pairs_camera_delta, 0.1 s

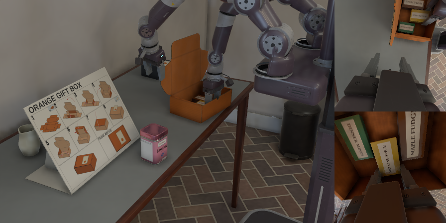R 196 -26 1851, -1 91 42, 62 -33 71, 55. L -47 -150 1699, 12 70 71, 78 38 -51, 57. Base. Camera 1579, 0 -90 -43

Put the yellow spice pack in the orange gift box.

R: position x=-2 y=+11 z=+7 rotation rx=+0.0 ry=-0.1 rz=+0.2 grip=-4 | L: position x=+0 y=+0 z=+0 | base forward=+0 left=+0 turn_left=+0.0
